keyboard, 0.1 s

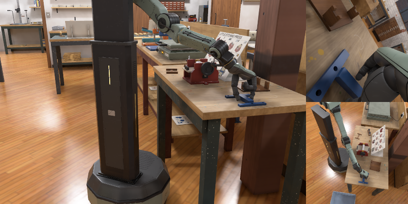R 440 399 1256, 7 94 -34, 98 0 20, 31, tips 20 22 148, 19 91 150, 8 53 90, -14 49 79. Base. Camera 1300, 0 32 95, 100 0 0

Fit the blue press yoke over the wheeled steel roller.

> r1 w1 x1
